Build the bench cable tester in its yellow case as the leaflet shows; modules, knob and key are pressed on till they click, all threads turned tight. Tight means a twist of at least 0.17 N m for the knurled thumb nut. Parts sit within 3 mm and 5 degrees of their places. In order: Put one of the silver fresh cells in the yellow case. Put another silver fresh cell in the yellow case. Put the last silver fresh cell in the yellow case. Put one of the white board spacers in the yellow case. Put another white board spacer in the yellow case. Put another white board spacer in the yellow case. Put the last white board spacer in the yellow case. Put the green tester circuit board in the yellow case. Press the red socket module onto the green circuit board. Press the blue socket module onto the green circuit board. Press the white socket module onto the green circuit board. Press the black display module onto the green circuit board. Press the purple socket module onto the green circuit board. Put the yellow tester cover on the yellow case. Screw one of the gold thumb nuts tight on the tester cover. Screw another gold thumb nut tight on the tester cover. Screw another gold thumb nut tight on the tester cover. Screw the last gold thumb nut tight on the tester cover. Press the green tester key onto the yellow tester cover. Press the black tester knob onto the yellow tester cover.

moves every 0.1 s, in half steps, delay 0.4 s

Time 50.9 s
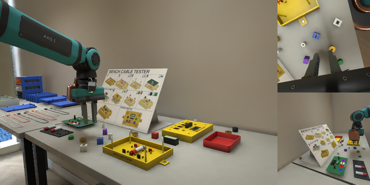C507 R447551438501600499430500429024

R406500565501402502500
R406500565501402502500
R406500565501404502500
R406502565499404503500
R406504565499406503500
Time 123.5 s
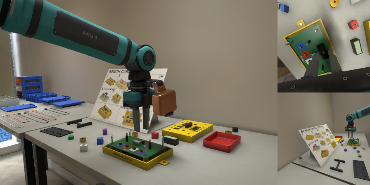C507 R501552417500600500590500544034

R527502552501586502500
R532504561501586502500
R532512561501580502500
R529522558500564500500
R524532549500542500500
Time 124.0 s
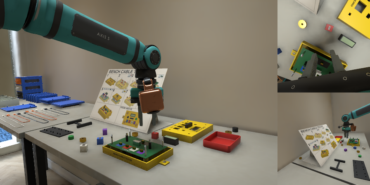C507 R506551427501600500599500487034

R516536533500522500500
R508532516
R501520504
hold
hold
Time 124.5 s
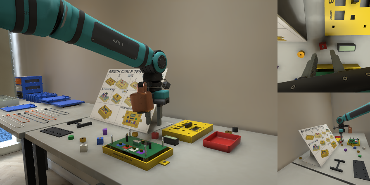C507 R512557438500600500585500447034

hold
R499510498
R499524498502502499500
R499536498
R499536498
R499524498
